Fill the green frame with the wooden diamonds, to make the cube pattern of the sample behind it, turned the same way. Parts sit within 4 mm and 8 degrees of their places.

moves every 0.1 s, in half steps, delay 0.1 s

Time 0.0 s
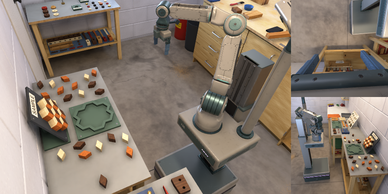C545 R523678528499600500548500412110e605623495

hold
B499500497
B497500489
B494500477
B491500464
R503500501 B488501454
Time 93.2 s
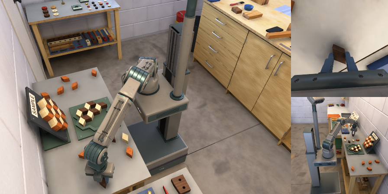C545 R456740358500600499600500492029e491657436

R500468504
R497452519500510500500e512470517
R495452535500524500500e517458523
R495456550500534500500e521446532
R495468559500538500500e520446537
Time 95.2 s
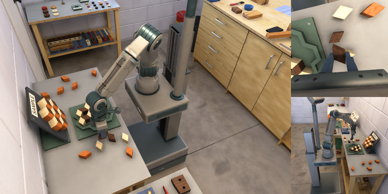C545 R450726414500600499529499404029e504623466

R495500568500542500500
R492500567500542500500
R491500569500540500500
R493500569502540499500
R493500569502542499500
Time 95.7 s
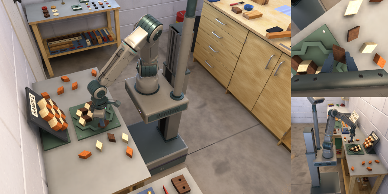C545 R448726431500600499494499400029e504618475

R493500569503542501500e507488532
R493498569501542502500e507488532
R495500568500540500500
R492502567500540500500
R492508562500536500500
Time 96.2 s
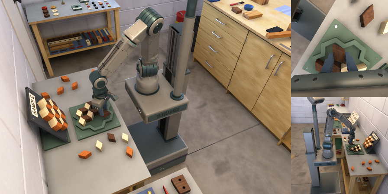C545 R446726448500600499459499409029e505614484

R494510551500530500500
R497508529502518499500
R498502512
hold
R500500500500500500500
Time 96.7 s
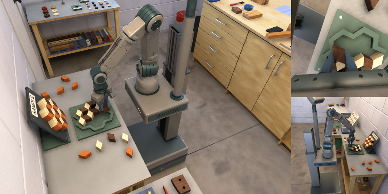C545 R445728457500600500443500418029e505613488

hold
R500502500
R500506500500498500500
R500516500
R500526500
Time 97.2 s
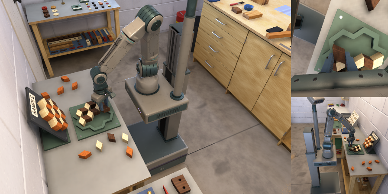C545 R445728457500600500443500418029e504613488

R500532500
R500536500
R500530500
R500518500
R500506500
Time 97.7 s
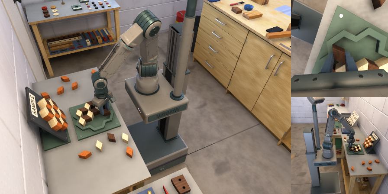C545 R445737457500600500443500418029e503615481

hold
R501500502500500500510
R500500500500500500508
hold
R500500500
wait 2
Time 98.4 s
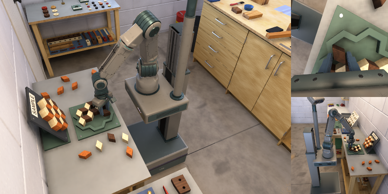C545 R445737457500600500443500418037e502616480

R500500500
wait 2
R500488500
R501476497500498500504
R507476491500488500500
R514484483500478500500
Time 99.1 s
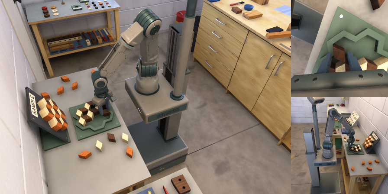C545 R445734456500600500444500417041e503615482

R520492476500468500500
R519494474500462500500
R519496474500460500500
R519498474500460500500
R521500473500460500500e507502497
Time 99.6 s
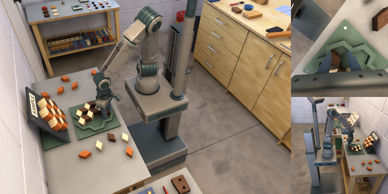C545 R450732450500600500471500404041e504614485

R519500474500460500500
R519500474500460500500
R519500474500460500500
R519500474500460500500
R519500474500460500500
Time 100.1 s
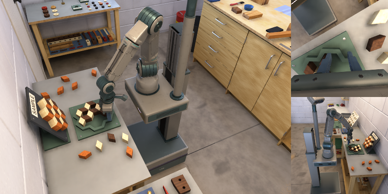C545 R455732444499600500506500400041e505614485

R519500474500460500500
R520498476500460500500
R519500474499460498500
R519500474499460498500
R519500474500460500500
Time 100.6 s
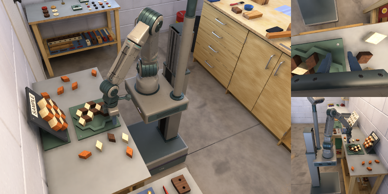C545 R460732438499600500537500407041e505614485

R519500474500460500500
R519500474500460500500
R517500475500460500500
R519500474500460500500
R521500473500460500500e507504491
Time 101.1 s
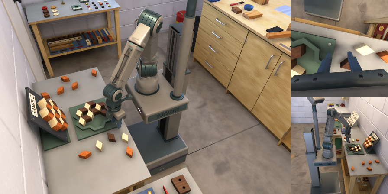C545 R465732431500600500570500428041e505615483

R521500473500460500500e507504491
R520498476499460498500e505504491
R518498477499460498500
R519500474500460500500
R521502473500460500500
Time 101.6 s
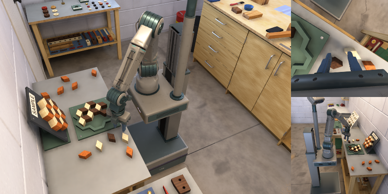C545 R470732424500600500590500457041e506616481

R519502474500458500500
R517502475500460500500
R517504475500460500500
R518510477500464500500
R515514480500470500500
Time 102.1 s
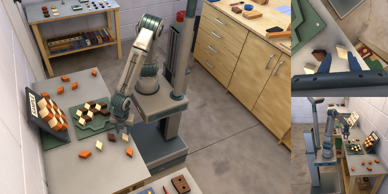C545 R475733418500600500600500491041e506617478

R510510489500482500500
hold
hold
R498500501
hold
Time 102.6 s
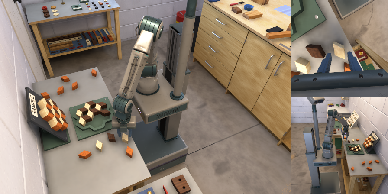C545 R477734416500600500600500502041e506618475

R500508500
R500524500
R501530502499502498500
R500524500
R501510502498500501500
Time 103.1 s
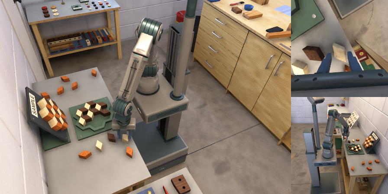C545 R477739416500600500600500501041e505619473

R500504500
hold
hold
R500500500500500500480
hold
hold
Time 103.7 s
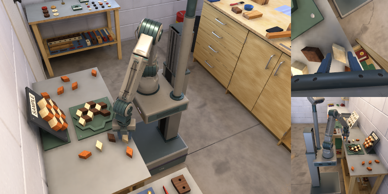C545 R477740416500600499600500502041e505620472

hold
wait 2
R498484501
R493466505
R480448520500502500500
R463444536500504500500
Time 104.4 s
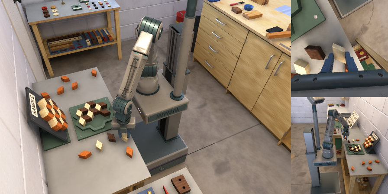C545 R476735416500600499600500502030e505619474

R448454551500504500500
R439468559502506499500
R434482564
R432490564500504500500e483490527
R430496565500504500500
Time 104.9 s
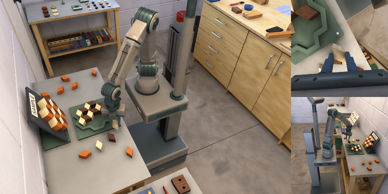C545 R462727430500600499600500498030e501613486

R432498564500506500500
R432500564
R436502563501506502500
R444506552
R458510540500504500500
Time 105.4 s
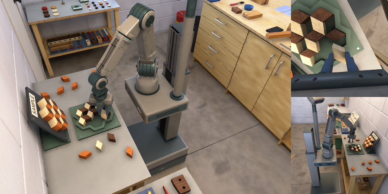C545 R447726444500600499600500494030e496612491

R476508521
R491504508
R500500500501500502500
hold
R500500500
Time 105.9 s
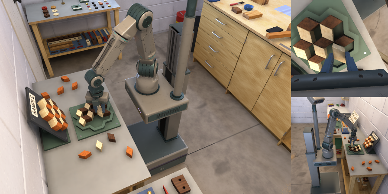C545 R441728450500600499600500492030e494612491

R500502500
R499506498
R499516498
R500526500500502500500
R500532500
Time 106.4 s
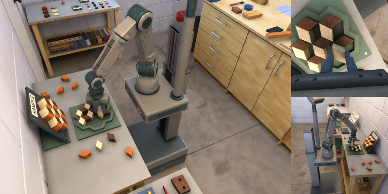C545 R441729449499600499600501492030e493613490

R500534500
R498530501
R501518502
R503508501500498500500
hold
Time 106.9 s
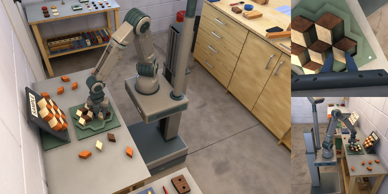C545 R441737449499600499600501491030e491615485

R500500500500500500510
R500500500500500500508
hold
hold
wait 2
R500488500
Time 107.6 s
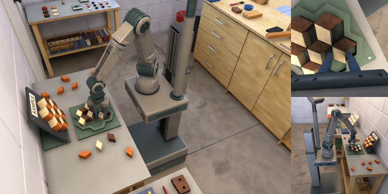C545 R441737449499600499600501492038e491615485

R499476498500502500504
R502470495500512500500
R506474489500522500500
R510480483500532500500e519500498
R512484477500536500500
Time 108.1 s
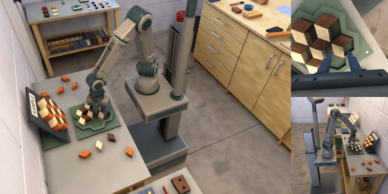C545 R442731448499600499598501482042e493613488

R515490474500538500500
R514494472500538500500
R514496472500538500500
R514496472500538500500
R514498472500538500500
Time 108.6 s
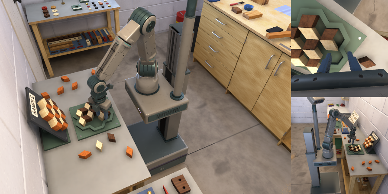C545 R445729441499600500587500450042e497614485

R514500472500538500500
R514500472500536500500
R515500474499536498500
R515500474499538498500
R514500472500538500500
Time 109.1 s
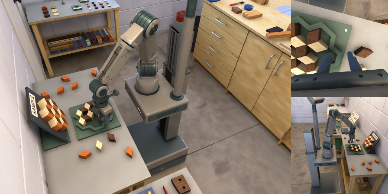C545 R449729434500600500566500425042e500616481

R516500471500538500500
R515500474500538500500
R514500472500538500500e521510478
R514500472500538500500e523512477
R514500472500538500500e521512478
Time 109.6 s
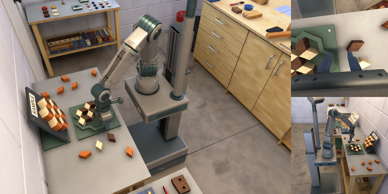C545 R453729427500600500538500407042e504618476

R514502472500536500500e517512479
R514504472498536501500e519512479
R515506474498538501500
R513510475500538500500
R512514477500536500500
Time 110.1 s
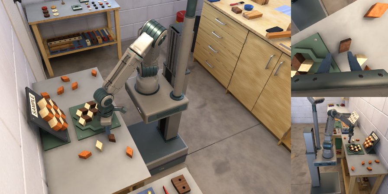C545 R456730420500600499505499400042e509621470

R509522481500534500500
R506522489500530500500
R502516495500518500500
hold
hold
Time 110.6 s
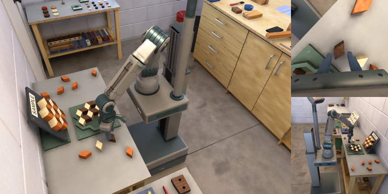C545 R458734417500600500482500402042e512625464

hold
hold
R501518502
R501532502500502500500
R500532500
R500516500
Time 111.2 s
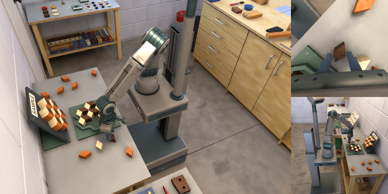C545 R458738417500600500482500402042e511626463

R501506502
hold
hold
R500500500500500500480
hold
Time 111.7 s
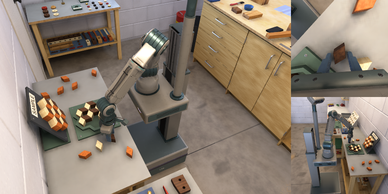C545 R458740417500600500481500402042e511627461

hold
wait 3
R498484501500500500490
R495466504500498500500
R486450517500488500500
R475446533499476498500
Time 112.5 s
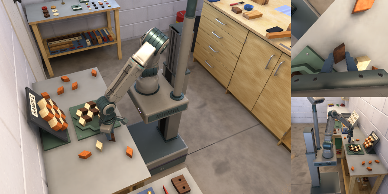C545 R458738417500600500481500402030e511626463

R462454547499468498500
R452466556500464500500e472474541
R449480559501462502500e471480534
R448488562501460502500e470484531
R449496564500460500500
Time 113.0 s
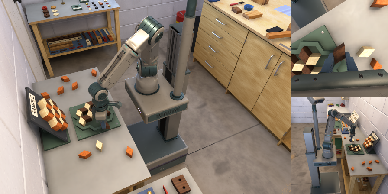C545 R448727428500600499509499400029e505619474

R448500562500460500500
R456506554500464500500
R466510541500470500500
R480508524502482499500
hold
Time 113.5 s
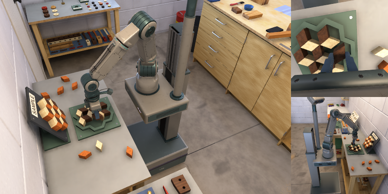C545 R437727442500600499540499408029e497616480

hold
hold
hold
R500504500499500503500
R500512500
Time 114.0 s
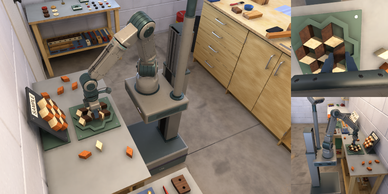C545 R436728443500600500542500409029e496616479

R500522500
R498530501
R497534499
R500532500
R500524500
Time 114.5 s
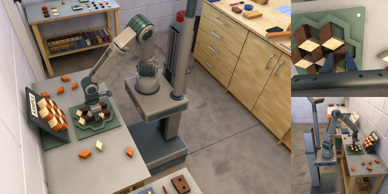C545 R436734443499600500543500409029e495618476

R501512502
R501504502
R500502500500500500510
R500500500500500500508
R500500500
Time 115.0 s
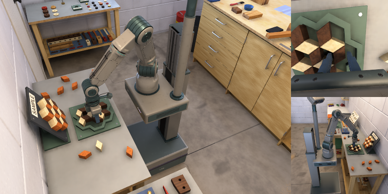C545 R436737444499600499543500409039e494619474

hold
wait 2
R500484500
R501470497500498500504
R504462483500488500500
R507468466500478500500
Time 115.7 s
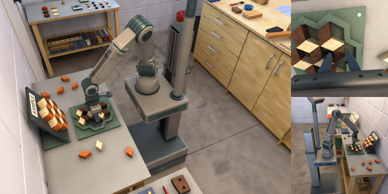C545 R436735443499600499543500409037e494618476

R510478452500466500500e509504492
R512488447500462500500
R514496446500460500500
R513498444500460500500
R511500445500460500500
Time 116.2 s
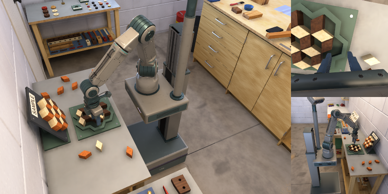C545 R438729434499600499563500422041e496619475

R511500445500460500500
R512500447500460500500
R514498446499460498500
R513500444499458498500
R511502445500458500500
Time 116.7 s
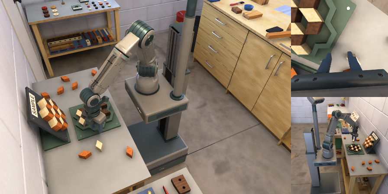C545 R442729418500600499588500452041e495622469

R512506447500460500500
R513510449500462500500
R510522457500464500500e495522469
R505532467500470500500e495522469
R505526482500482500500e497516482
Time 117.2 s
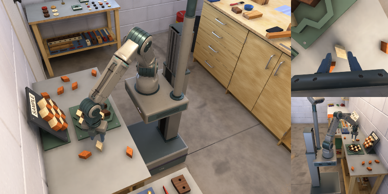C545 R444730406500600500598500482041e493627463

R501510493e498506494
hold
hold
hold
R500516500
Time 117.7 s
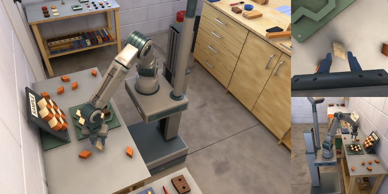C545 R445734403500600500600500493041e492629460

R501530502498500501500
R498532501
R500516500
R500506500
hold
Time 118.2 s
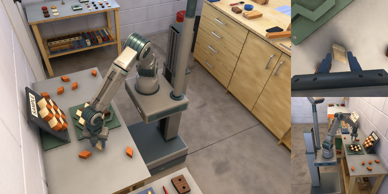C545 R445740403499600499600500493041e492630458

hold
R500500500500500500480
hold
hold
hold
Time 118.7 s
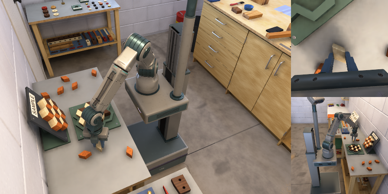C545 R445740403499600499600500493030e492630458

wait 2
R499484503
R497466508
R490448526
R482442549
R471450578
R460464600e493462560
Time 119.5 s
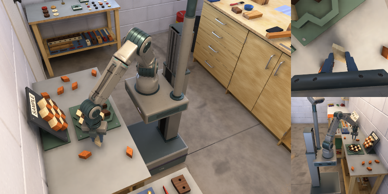C545 R444733406499600499600501493030e492625465

R456482610502502499500e490468557
R457494608e487476551
R466504589e488484538
R476510561
R489508529
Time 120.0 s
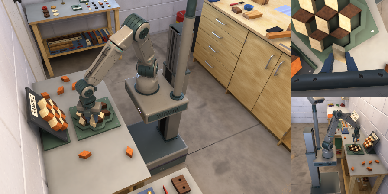C545 R434727431500600499600500492030e490618479

R496504511
hold
hold
hold
hold
R499504498
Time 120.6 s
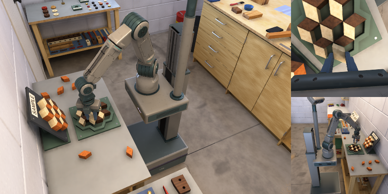C545 R432728437499600500600501492030e489617480

R499512498497500499500
R500522500
R501530502500502500500
R501534502
R500534500500502500500
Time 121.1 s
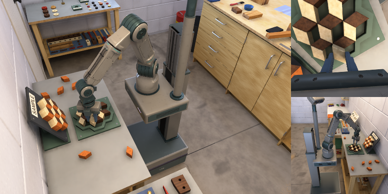C545 R432732437500600499600500492030e488618478

R500524500
R500512500
hold
R500500500500500500510
R500500500500500500508
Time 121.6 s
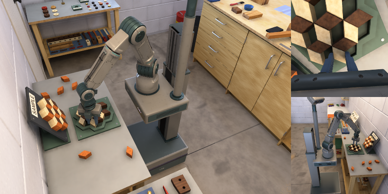C545 R432737436500600499600500491030e486620475

hold
hold
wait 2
R499486503
R496470506500500500504
R484460529500496500500
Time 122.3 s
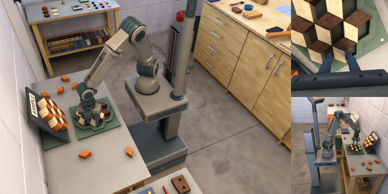C545 R432735437500600499600500491038e486620475

R469464555500492500500
R454476581500492500500
R448490592500492500500e484490533
R446498597500490500500e479494527
R446500597500490500500e476498526
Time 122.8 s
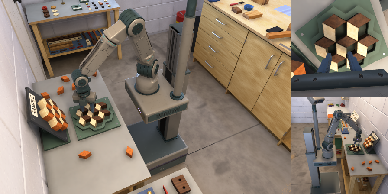C545 R422729453500600499600500497042e485616485

R445500600500490500500
R446500597502492499500
R446500596502492499500
R446500596501490502500
R444500598501490502500
